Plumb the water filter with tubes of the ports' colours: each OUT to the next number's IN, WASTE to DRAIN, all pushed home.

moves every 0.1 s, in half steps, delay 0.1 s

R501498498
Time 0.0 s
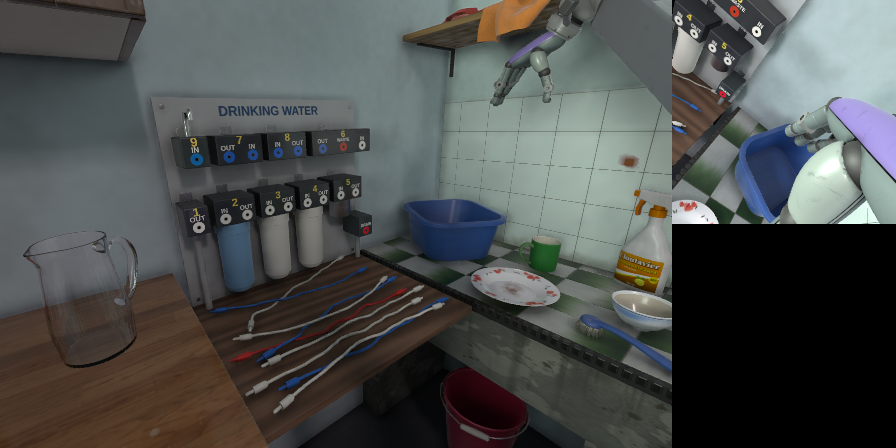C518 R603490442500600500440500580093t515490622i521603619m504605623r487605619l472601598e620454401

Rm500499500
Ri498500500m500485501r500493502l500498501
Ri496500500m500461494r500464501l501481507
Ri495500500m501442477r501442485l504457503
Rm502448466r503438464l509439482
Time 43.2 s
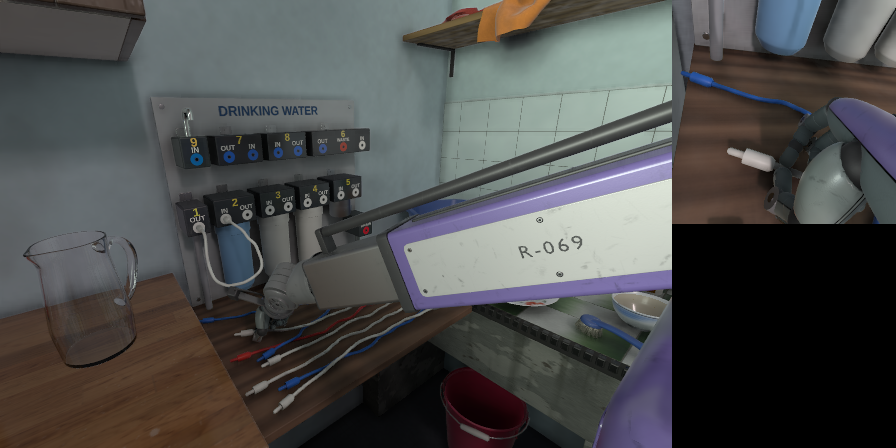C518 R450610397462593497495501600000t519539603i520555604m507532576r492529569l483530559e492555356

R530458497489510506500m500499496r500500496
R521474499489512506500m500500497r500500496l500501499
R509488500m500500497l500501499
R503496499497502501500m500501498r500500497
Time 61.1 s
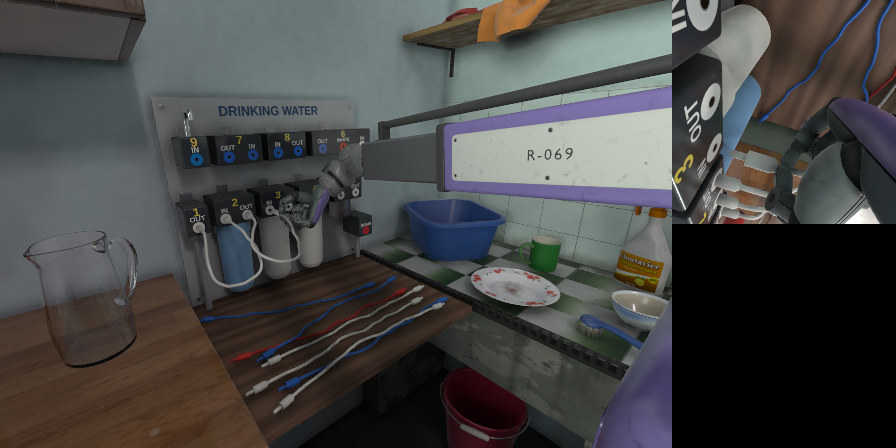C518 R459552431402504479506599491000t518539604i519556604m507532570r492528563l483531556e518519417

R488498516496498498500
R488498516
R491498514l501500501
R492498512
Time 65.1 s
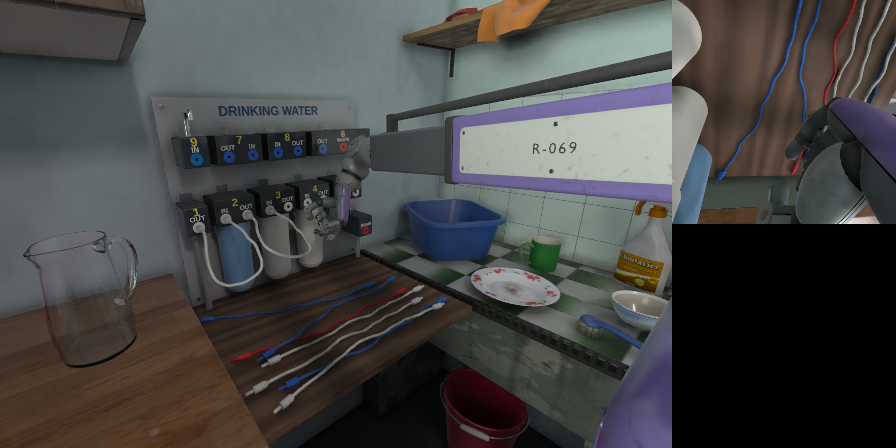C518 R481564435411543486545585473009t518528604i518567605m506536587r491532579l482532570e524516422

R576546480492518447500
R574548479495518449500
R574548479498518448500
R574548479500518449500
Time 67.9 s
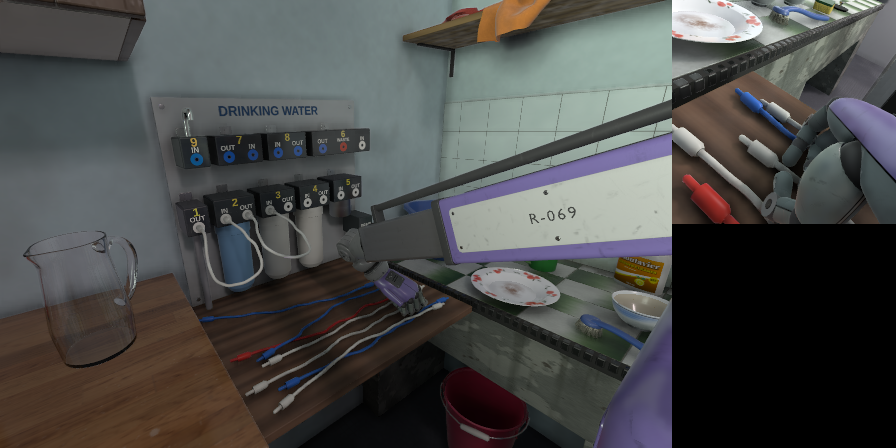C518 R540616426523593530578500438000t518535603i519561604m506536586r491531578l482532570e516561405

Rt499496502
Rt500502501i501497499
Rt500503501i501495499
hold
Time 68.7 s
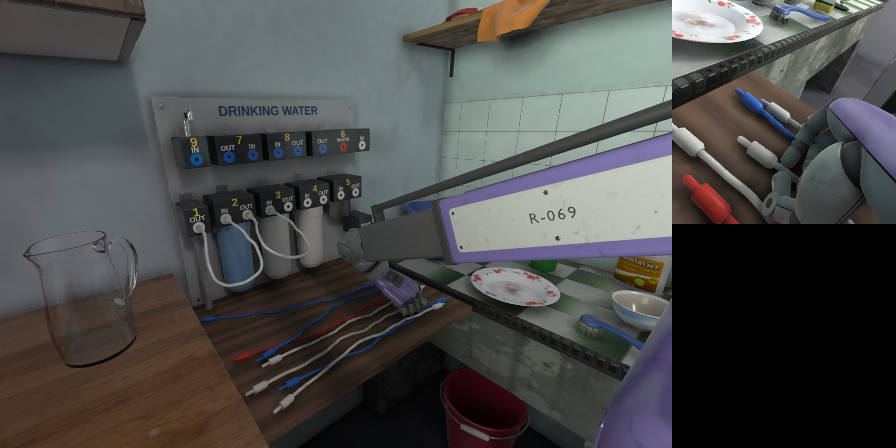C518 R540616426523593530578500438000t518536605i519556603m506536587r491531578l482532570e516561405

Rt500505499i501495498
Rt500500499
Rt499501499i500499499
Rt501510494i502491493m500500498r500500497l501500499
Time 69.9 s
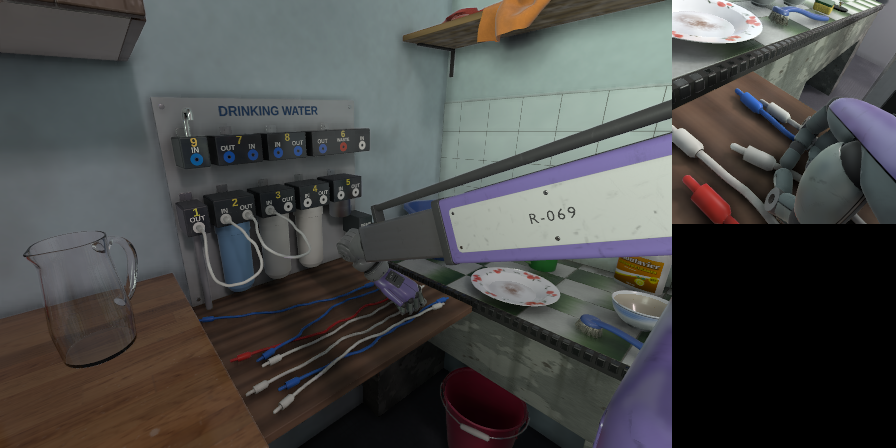C518 R540615426524593529578500438000t518539604i520554603m507533578r492529570l484530560e516561405

R489466504490498513500t502518487i504484486m500499496r500499496l500500497
R483462508486496520500t501514491i503487490m500499496r500500496l500500497
R479460508486494524500t501512493i502489492m500499496r500500496l500501498
R479462508486492524500m500500496r500500496
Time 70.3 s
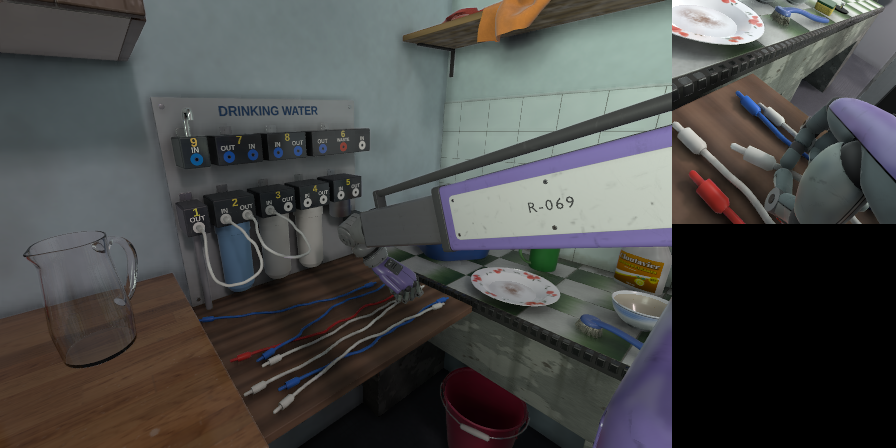C518 R536608427511597522580504440000t518539604i520554603m507531573r492528566l483530556e517551409

R481468507487492523500
R487478505491496515500i502489492m500501498r500500497
R493490501497498507500
Rr500501498
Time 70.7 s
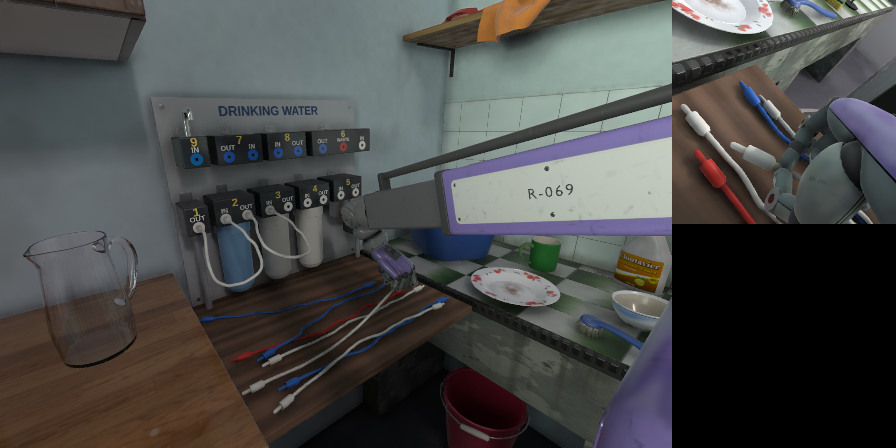C518 R533604428500599515581509442000t518539604i520554603m507532570r492528564l483531556e519545411

hold
R503498499
hold
R497494501498498504500
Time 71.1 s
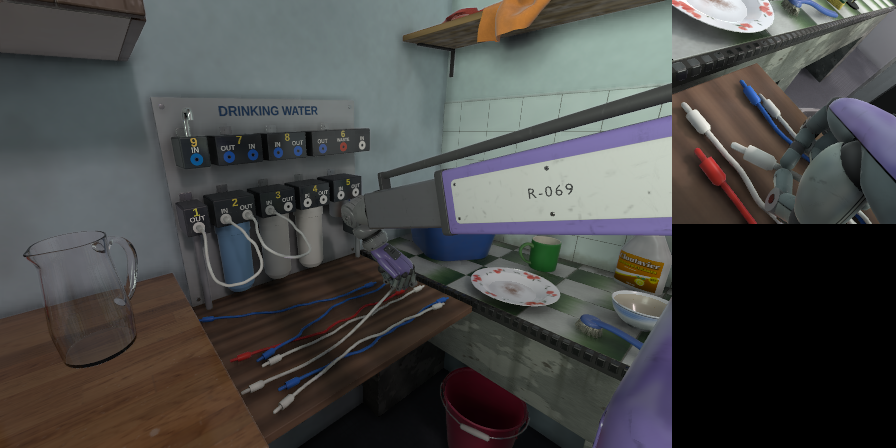C518 R533604428499599516581510442000t518539604i520554603m507532570r492529564l483531556e519545411

R489484504494496513500
R481470509492492523500l501500501
R473460511489486532500
R465454512488482539500
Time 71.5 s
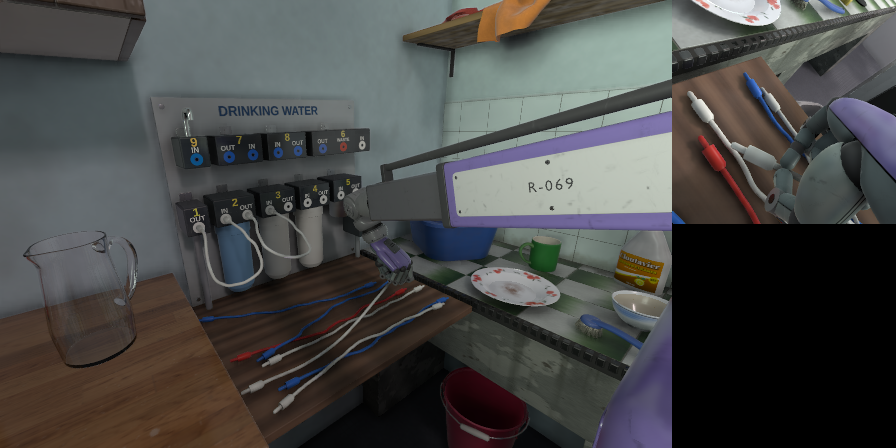C518 R528599429485598510582518446000t518539604i520554603m507532570r492529564l483531556e521538414

R461450513488480545500
R460450514490480549500t501513492i503488491
R460448514494478550500t501515490i503486489
R460450514497478549500t502518488i504484487
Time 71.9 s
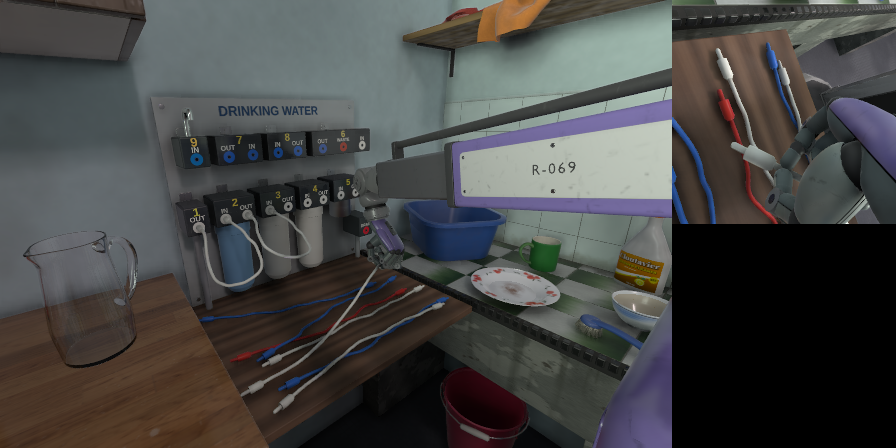C518 R518588432453588498580542456000t518539604i520554603m507532570r492529564l483531556e528527418

R460450514499478548500t502520486i504482485
R458452514501476549500t503522483i505481482
R460452514506478549500t503524481i505479480
R459452516509480551500
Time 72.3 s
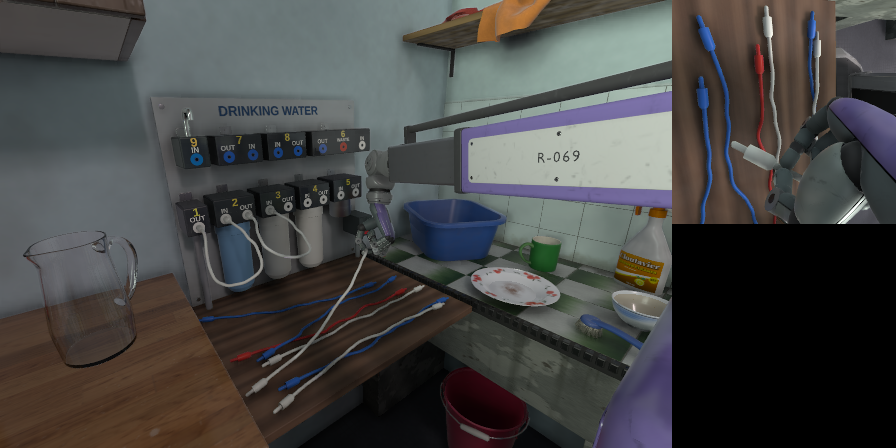C518 R509578434427568489567567469000t518539604i520554603m507532570r492529564l483531556e534521421

R459450516512480550500
R459450516515480549500
R457452517516482550500
R454452518519484549500
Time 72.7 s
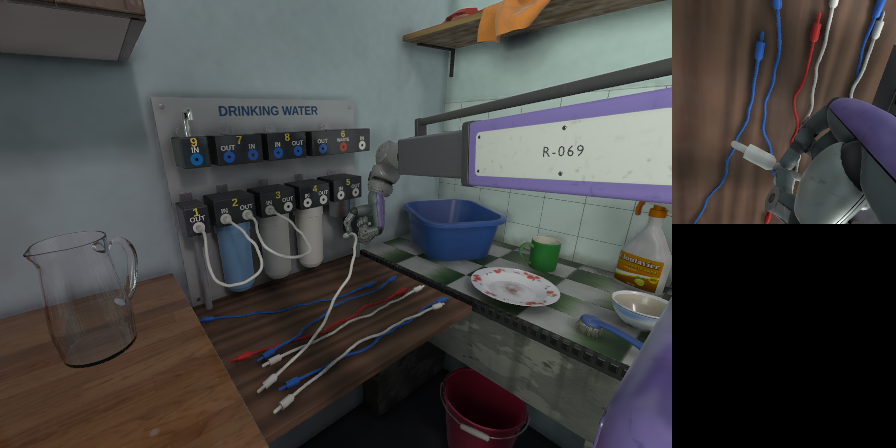C518 R499567438410540482543589485000t518539604i520554603m507532570r492529564l483531556e539518423

R452452522522484548500
R454454523523486544500
R453458524523490540500
R457466526518494533500
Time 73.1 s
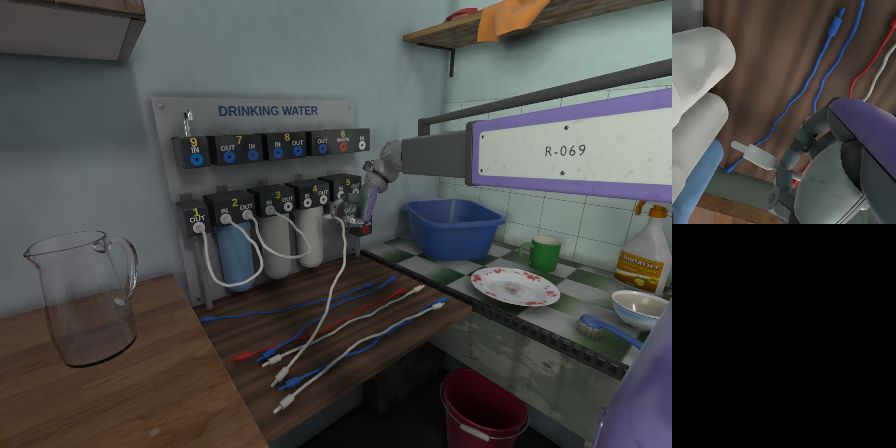C518 R489556443404515477514599503000t518539604i520554603m507532570r492529564l483531556e541519425

R463476527510496520500
R474486523505498509500
R485492513503500504500t503521484i505481483
Rt502517488i504484487m500500499r500499498l500500499
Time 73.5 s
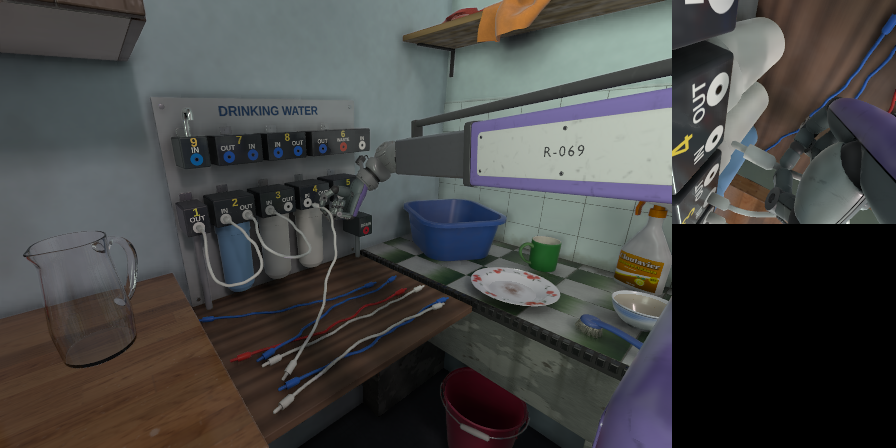C518 R482553447403507475505600508000t518539604i520554603m507532570r492529564l483531556e538519429

Rt501513492i503488491
Rt501512493i503489492r500500498l501500500
Rl501500501
Rr500501500l501500502
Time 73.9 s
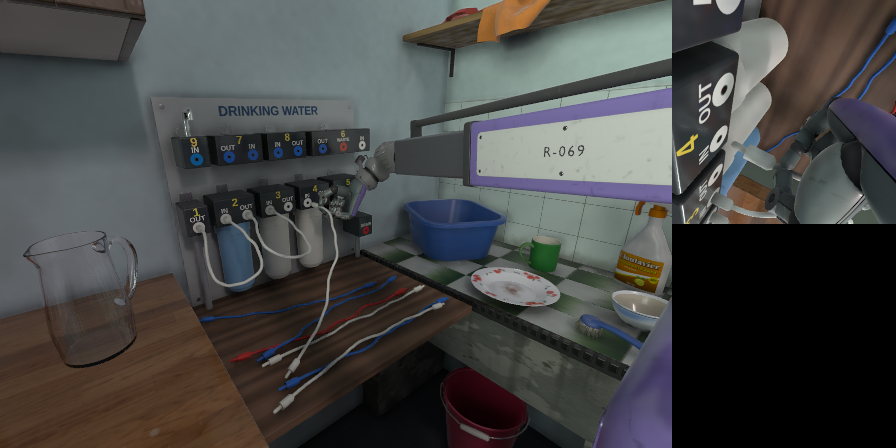C518 R482553447403507476505600509000t518539604i519554603m507532569r492528563l483531555e538519429

R498498504m500500501
R492498512502498501500
R489498515503498504500
R489498515
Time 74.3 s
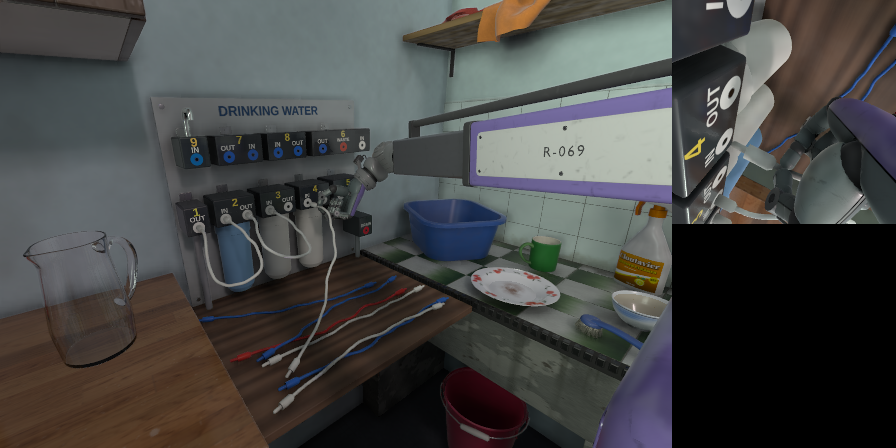C518 R481553449403506475504599510000t518539604i519554603m507532570r493529564l483531556e537520431

R491498514
R491498514
R491498514
R489498515t501514491i503487490
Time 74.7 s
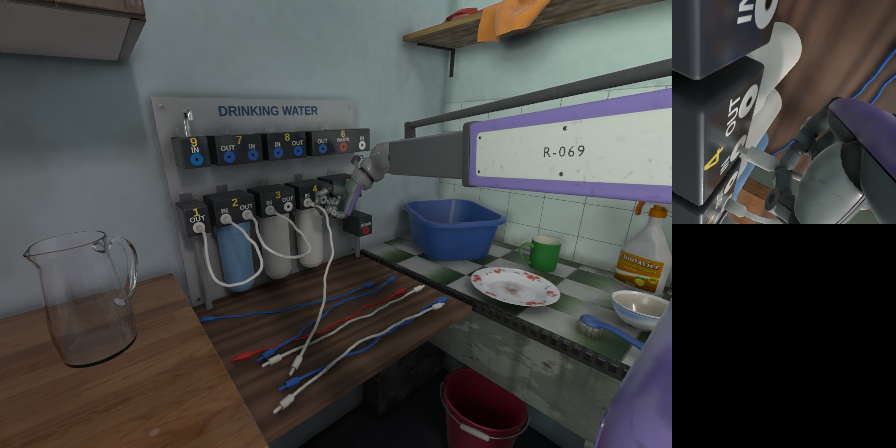C518 R479553452403505475503599510000t518539604i520554603m507532570r493529564l483531556e535520434

R486500516t502517489i504485488
R485500517t502519487i504483486
R486500516t503521485i505481484
Rt503523482i505480481
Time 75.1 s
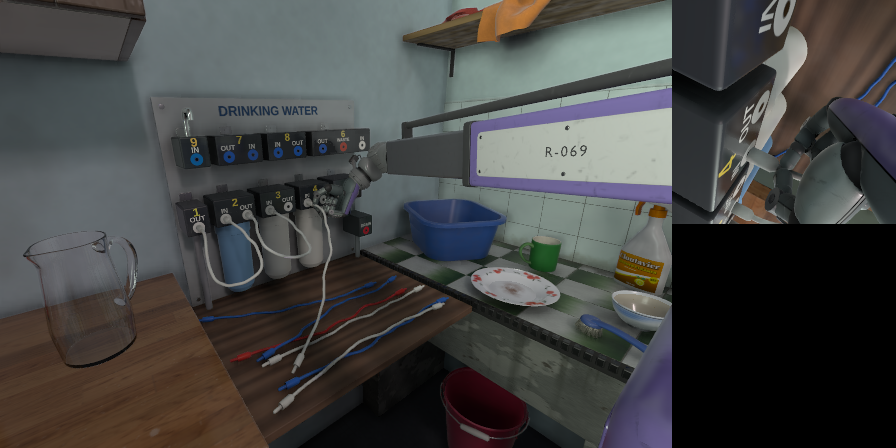C518 R477553454403505475503599510000t518539604i520554603m507532570r493529564l483531556e533520436

Rt503524481i505479480
hold
hold
R497500505
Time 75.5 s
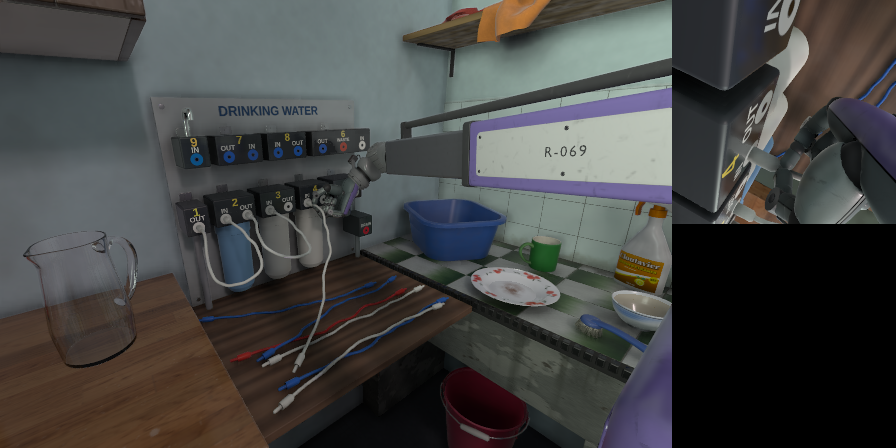C518 R477553454403505476503599510000t518539604i520554603m507532570r493529564l483531556e533520436

R500500500
R504498497
R504498495i505479480
R504498497
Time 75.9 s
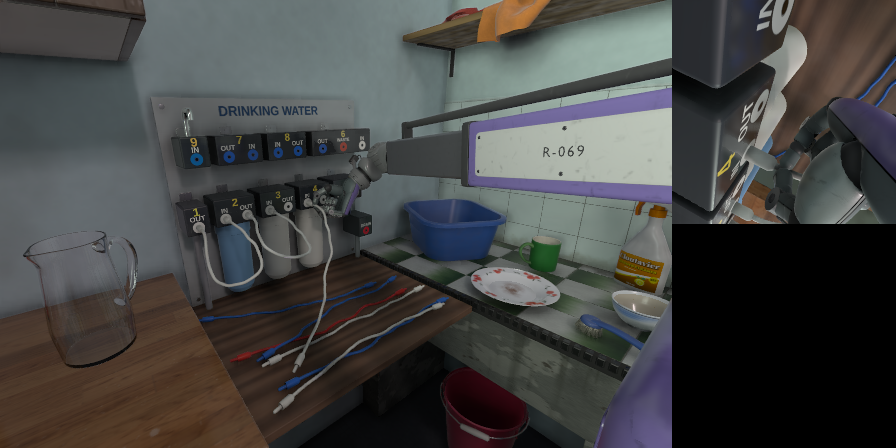C518 R478553453403505476503599510000t518539604i520554603m507532570r493529564l483531556e534520435

hold
Rt502520485i504482484
Rt501516489i503485488m500500499r499499498l500500499
Rt501512493i503489492
Rl500500501
Rt501511493i503489492
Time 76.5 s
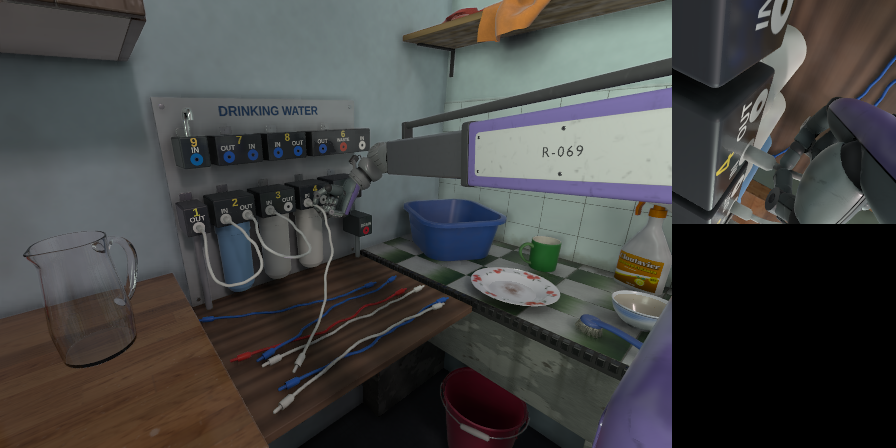C518 R478553453403505475503599510000t518539604i519554603m507532569r492528563l483531555e534520435

Rt500507495i501494495m500500503r500500503
Rt500497500i500505500m500502511r500501506l500501507
Rt499490500i498512502m499503511r500502512l500500511
Rt499489501i498514502m499504513r500502508l500500509
Rt500491501l500500505
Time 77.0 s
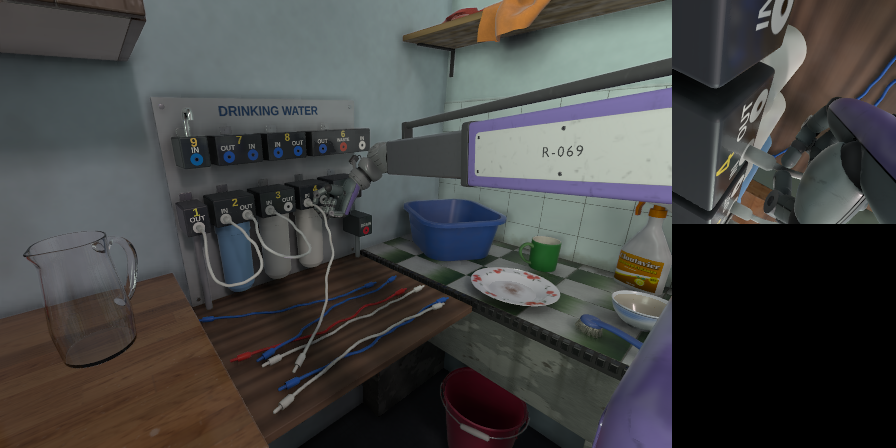C518 R478553453403505475503599510000t518534604i518561604m507534579r492529572l483531563e534520435

Rt500496500i499504501m500501506r499501503l500501502
Rt500499499m500501502r499501503l500501502
Ri500499500m500500502l500501502
Rr500501502l500501502
R505498498l500501502
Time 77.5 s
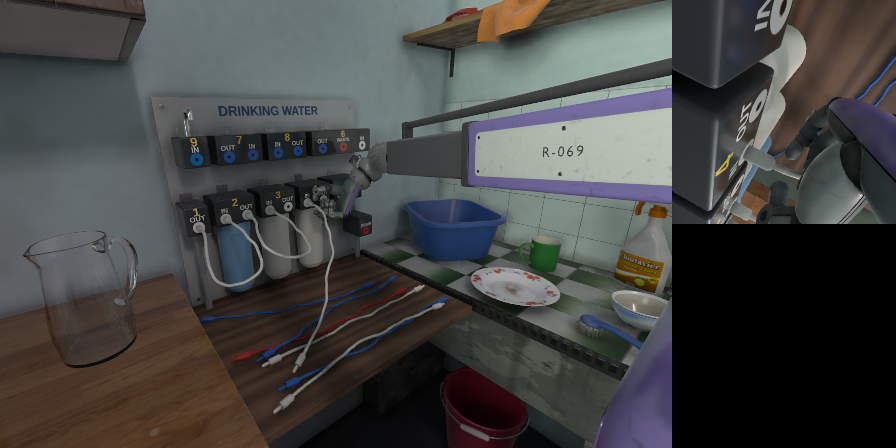C518 R478553453403505475503599510009t517528604i517568605m506536587r491531577l482532567e534520435

R521496503l500501502
R539496505503498499500l500500503
R553496490511492496500l500500501
R558498465520486494500l500500501
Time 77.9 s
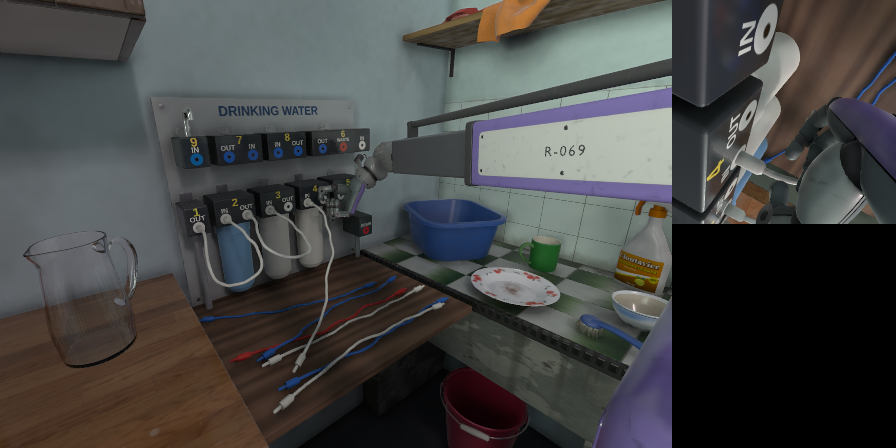C518 R485553453404507473504599513009t517528604i518567605m506536587r491532578l482532570e540519435

R556502442533480491500l500500501
R549506428540476490500
R538512419543472489500
R529516421544470490500
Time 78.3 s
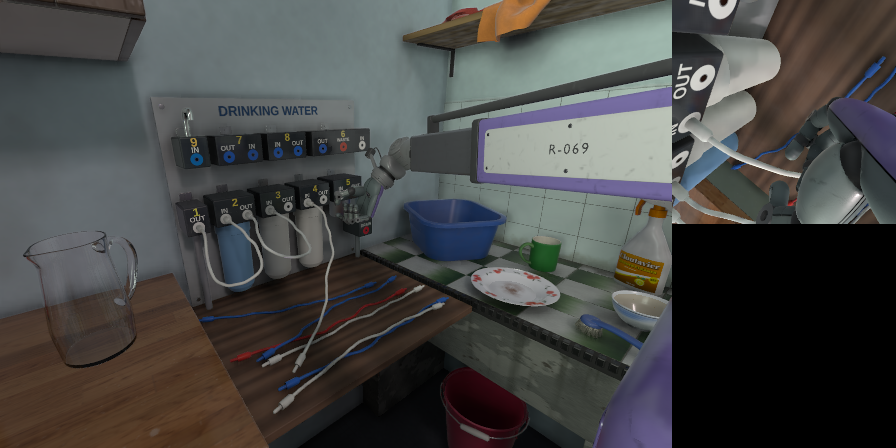C518 R495555439410522462506592539009t517528604i518567605m506536587r491532578l482532570e547517420

R521520422544470492500
R516522424544470492500
R509524429544470492500
R504526431545468493500
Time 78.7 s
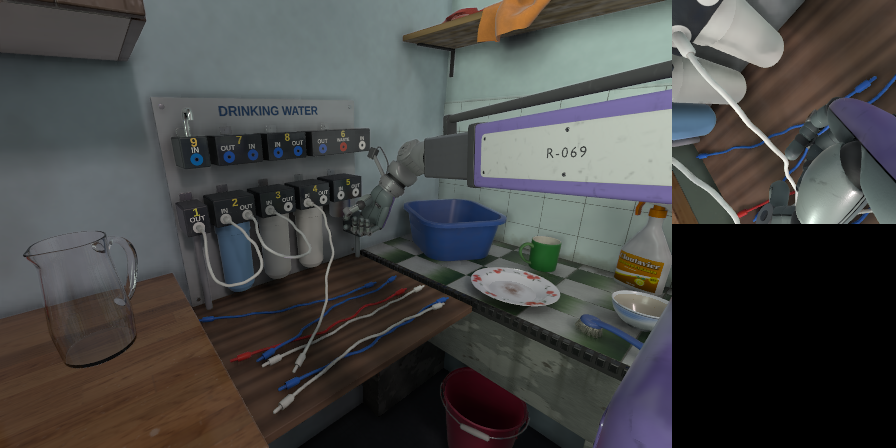C518 R499560423421541454500575567009t517528604i518567605m506536587r491532578l482532570e548518402

R497530432543466494500
R493534435543464494500
R489536439542464495500
R483536441540464495500
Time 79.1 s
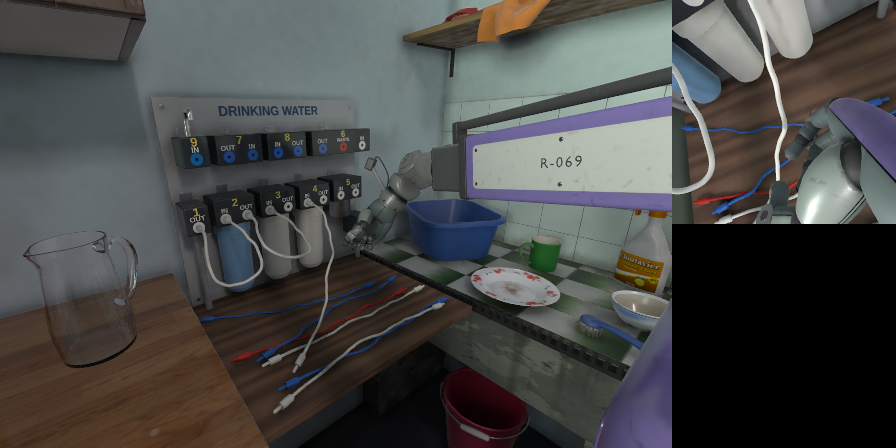C518 R498568410435559451483551584009t517528604i518567605m506536587r491532578l482532570e546522387

R480538444540462495500
R477540445539460492500
R475542451537460493500
R472544451537460493500
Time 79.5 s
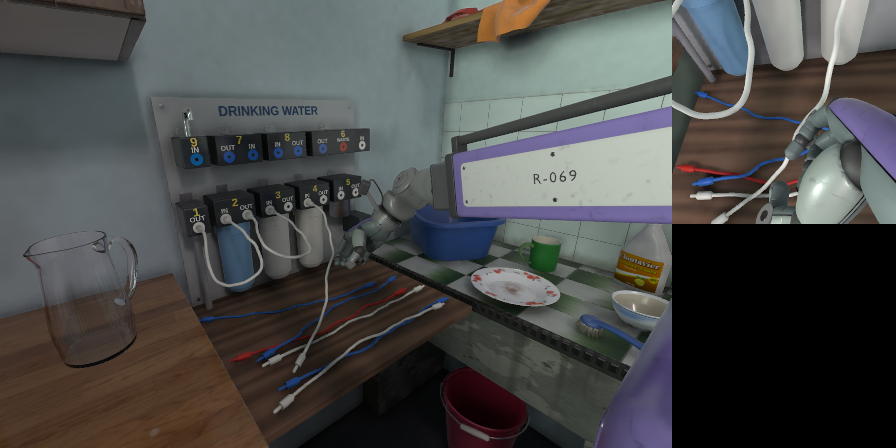C518 R494577399452575454460528587009t517528604i518567605m506536587r491532578l482532570e542528376

R468544454537460493500
R466544455537460491500
R465546461536458490500
R462546462534458489500
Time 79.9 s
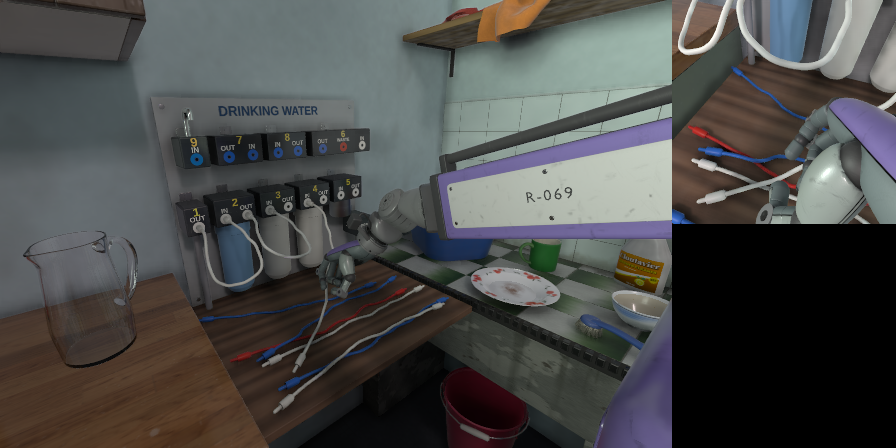C518 R487588390470588465437509577009t517528604i518567605m506536587r491532578l482532570e535534368

R463548467532458488500
R463548467533458487500
R466546473531460486500
R471538477526464488500
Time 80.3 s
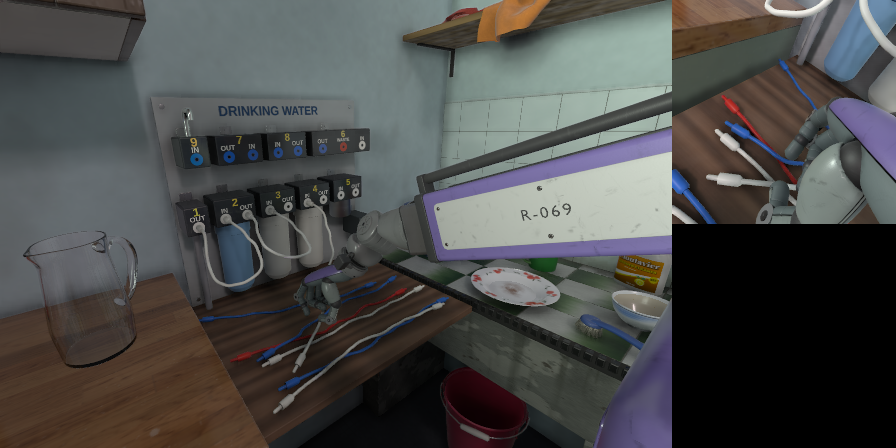C518 R480598384487597480417501556009t517528604i518567605m506536587r491532578l482532570e525541363

R480530486520472490500
R491520491517480492500
R497510496509490495500
R500502500503496499500
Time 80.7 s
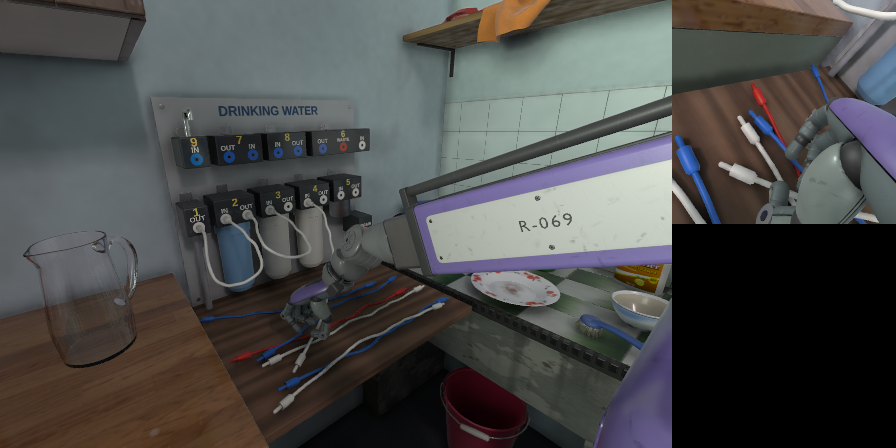C518 R477603382496599490409500542009t517528604i518567605m506536587r491532578l482532570e521544361

hold
hold
hold
R503516499496502503500t500503500i500497499
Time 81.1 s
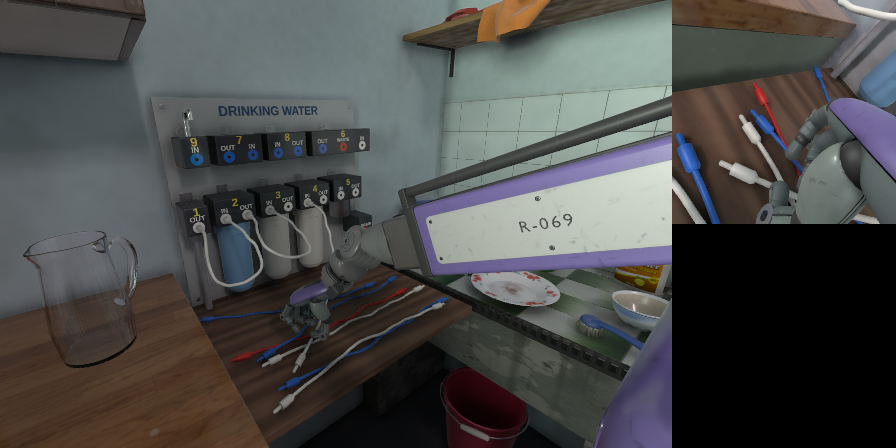C518 R477603382495599490409500542009t517528604i518567605m506536587r491532578l482532570e521544361

R501532498494502504500t500505500i501495499
R501540498492502503500
R500536500492502503500t500501500i500498500
R501530498t501507497i501493496m500499497r500499497l501500498
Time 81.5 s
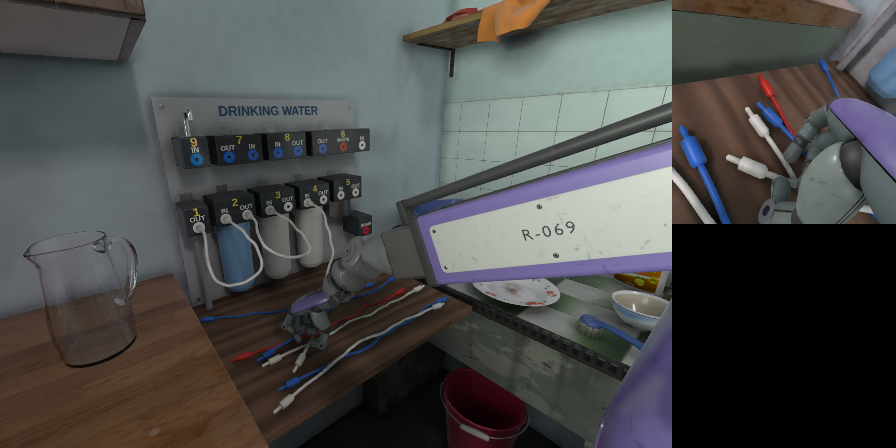C518 R477611382493599485410500543002t517532604i518563604m506536587r491532578l482532570e521551363

R502524496t500499500i500499500m500501500r500499500l500500501
R502512496t500501499i500497499m500501500l500500501
R501504498t499498502i499503502r500500501
Rt500499501
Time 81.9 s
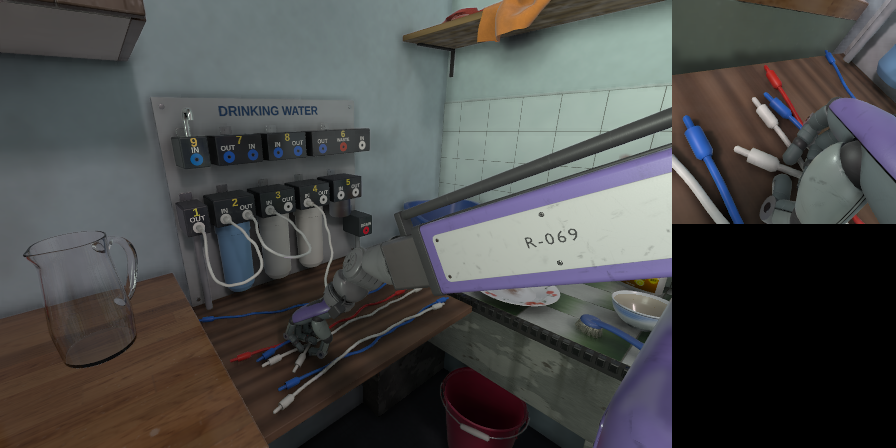C518 R477614381493599485410500544000t518534603i519560604m506536586r491531578l482532570e521554363

hold
hold
Rt500503500i500497499
Rt500505500i501495499
hold
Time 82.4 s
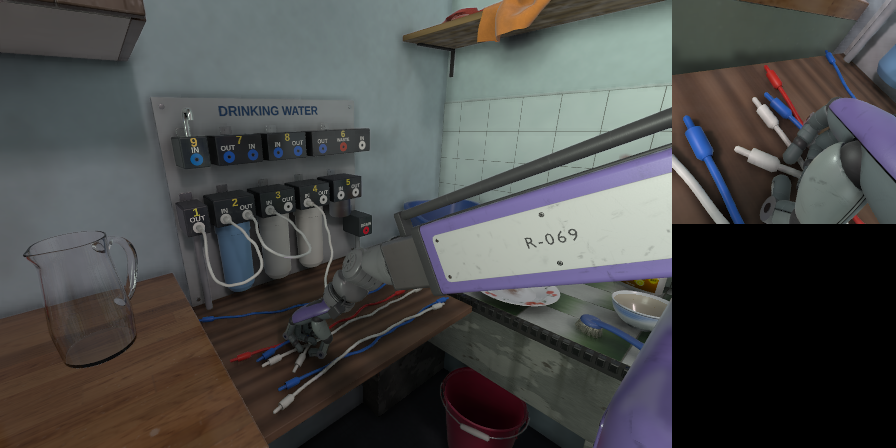C518 R477614381493599485410500544000t518535604i519560604m506537587r491531579l482532570e521554363

Rt500503500i501496499
Rt500502500i501496499
Rt500502500i500496499
Ri500496499
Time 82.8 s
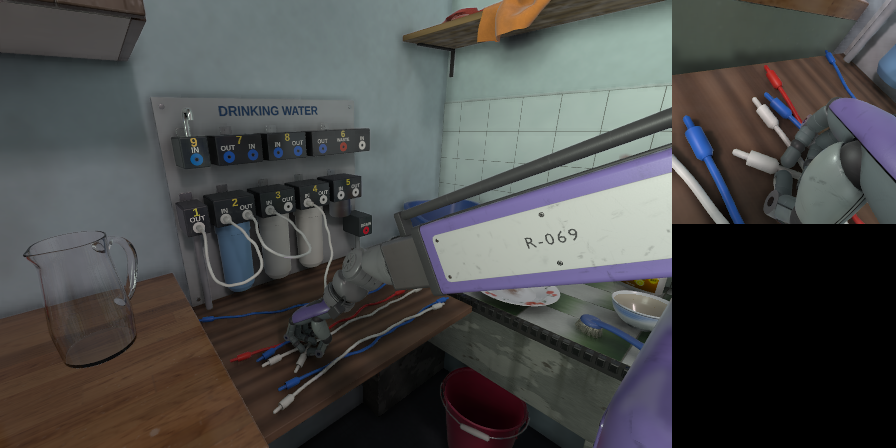C518 R477614381493599485410500544000t517538604i520556603m506537587r491531579l482532570e521554363

Rt500498500i500496499
Ri501495498
Ri501495498
Rt500501499i500499499
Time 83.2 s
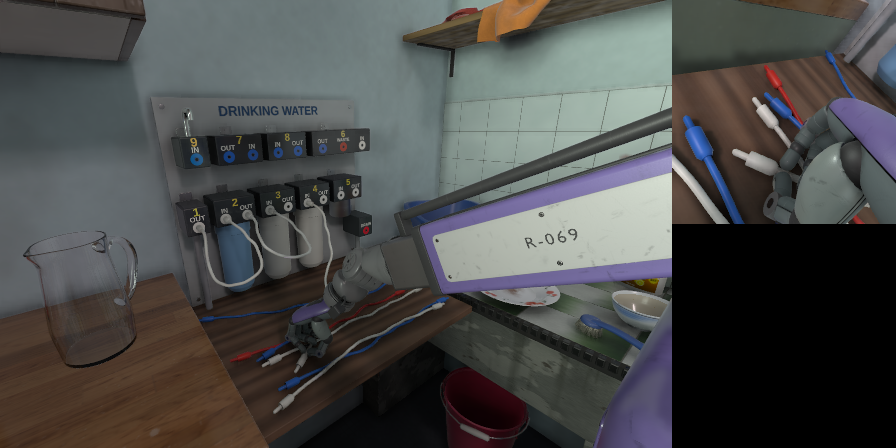C518 R477614381493599485410500544000t518536604i520553603m506537587r491531579l482532570e521554363

Rt501511494i502492494m500499498r500500497l501500499
Rt502518489i503486488m500498496r500499496l502499496
Rt502514492i503489491m500498496r500499496
Rt501512493i502490492m500498496r500499496l502499496
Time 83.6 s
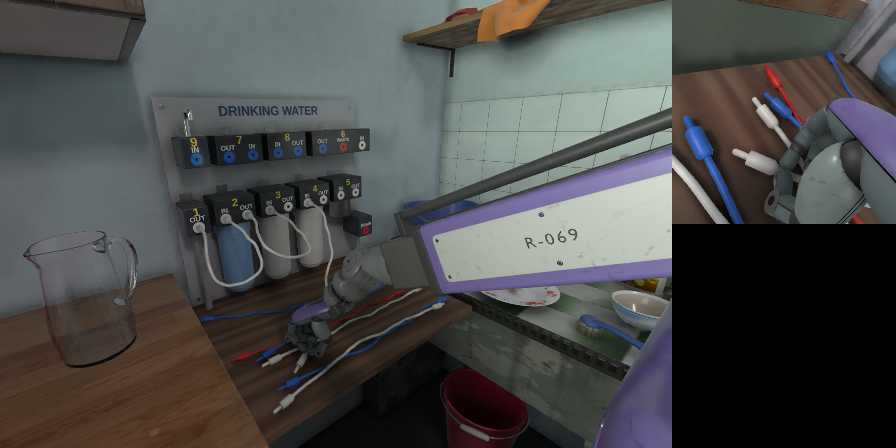C518 R477614381493599485410500544000t518538604i520553603m506535583r491530576l483531567e521554363

Rm500498496r500499496l502500496
R502494501500502500500m500499496r500499496l501500496
R503486504498506499500t501512493i502489492m500499496r500499496l501499496
R507478508496514500500m500499496r500499496l500499496
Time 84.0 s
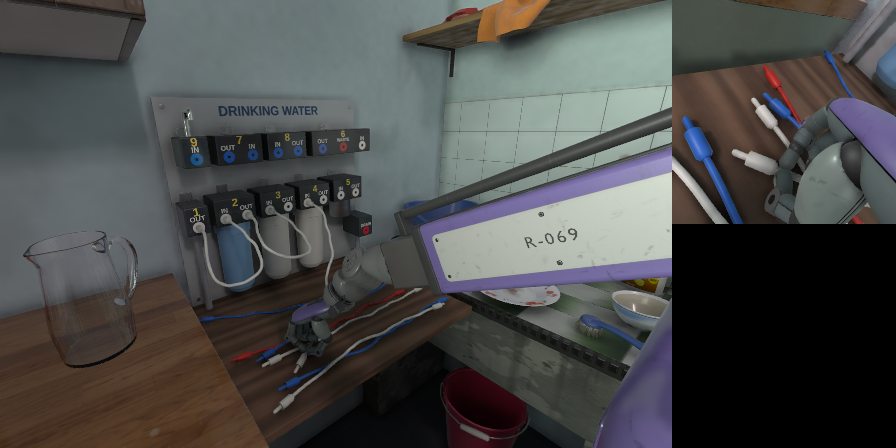C518 R477613382493599484411501545000t518538604i520553603m506533579r492529572l484531562e521553363

R513472515494524499500m500499496r500499496
R517468521495530497500m500499496r500499496l500500498
R519464525495536497500m500499496r500499496l501501498
R521466525492536498500m500499496r500500496
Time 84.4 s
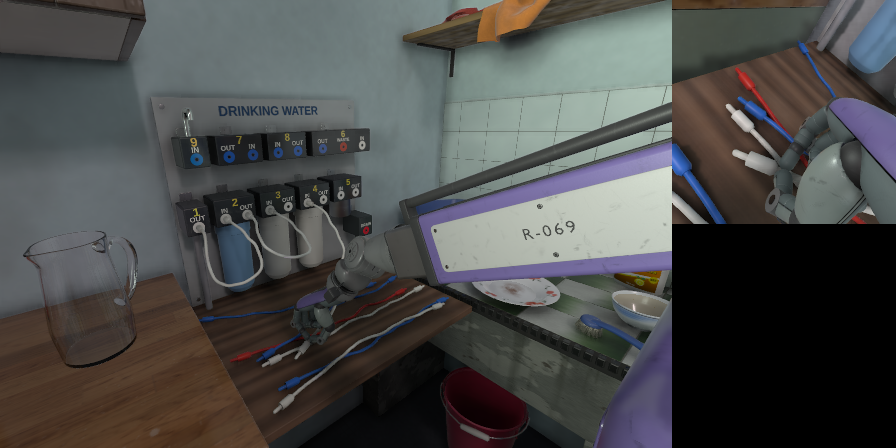C518 R480607385490598482422504562000t518538604i520553603m507532574r492528568l483530559e523547362

R520470523494530499500l500501499
R515480516496520500500m500500497r500500497
Rm500501498r500500497
hold
